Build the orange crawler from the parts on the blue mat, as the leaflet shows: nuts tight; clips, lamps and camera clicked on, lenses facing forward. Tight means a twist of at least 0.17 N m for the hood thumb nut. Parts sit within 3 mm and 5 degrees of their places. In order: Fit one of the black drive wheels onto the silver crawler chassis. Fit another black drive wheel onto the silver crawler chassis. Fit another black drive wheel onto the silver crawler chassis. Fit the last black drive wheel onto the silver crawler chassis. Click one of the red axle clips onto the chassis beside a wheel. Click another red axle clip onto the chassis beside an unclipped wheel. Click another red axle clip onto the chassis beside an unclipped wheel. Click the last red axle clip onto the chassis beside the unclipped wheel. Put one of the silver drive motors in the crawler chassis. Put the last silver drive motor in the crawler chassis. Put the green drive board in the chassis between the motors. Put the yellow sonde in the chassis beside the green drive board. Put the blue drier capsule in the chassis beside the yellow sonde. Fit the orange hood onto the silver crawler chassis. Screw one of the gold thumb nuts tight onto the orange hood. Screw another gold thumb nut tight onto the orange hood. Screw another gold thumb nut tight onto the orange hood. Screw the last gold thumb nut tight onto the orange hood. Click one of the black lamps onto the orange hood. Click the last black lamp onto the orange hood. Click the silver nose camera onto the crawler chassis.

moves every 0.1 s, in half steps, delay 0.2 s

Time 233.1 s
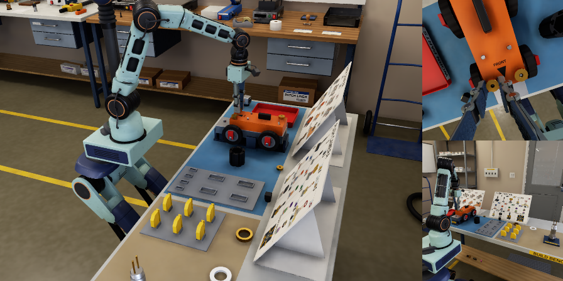C531 R524677612500600501437501423023e443578591

R500506504503616501500
R500506504503614501500
R500506504500612500500
R500506504500614500500
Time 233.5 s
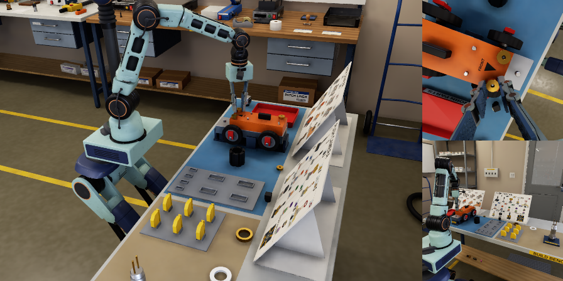C531 R524677612500600501400500497023e442578594

R500506504501614502500
R498506505501612502500
R498506505501606502500e501500502
R498506505501568502500
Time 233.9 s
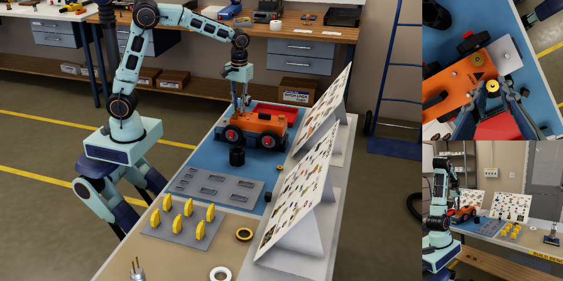C531 R524677611501600500431500573023e442578596

hold
hold
hold
R498506505502500499510
